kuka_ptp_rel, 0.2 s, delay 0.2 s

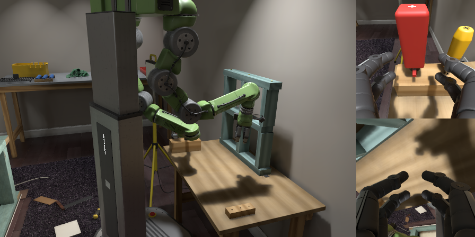R joints 20 -27 55 80 141 136 -109, 417 -267 227, 8 19 -98, -75 -64 -19, 20, tips 19 -19 147, 18 18 147, -18 18 146, -18 -18 146. L joints -53 -10 26 52 69 135 -21, 379 150 147, 41 85 -34, 90 -44 -1, 70, tips 18 43 147, 18 -43 146, -18 -43 146, -18 43 146. Torso joints 688. Base. Camera -623 -1039 743, 60 73 -31, 77 -64 1

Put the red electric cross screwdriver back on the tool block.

R: PTP_REL {A1 0.02, A2 0.09, A3 -0.03, A4 -0.09, A5 0.02, A6 -0.01, A7 -0.01}
L: PTP_REL {A1 0.44, A2 -2.21, A3 2.67, A4 1.62, A5 -1.89, A6 1.38, A7 -3.20}
L: GRIP(73.7)
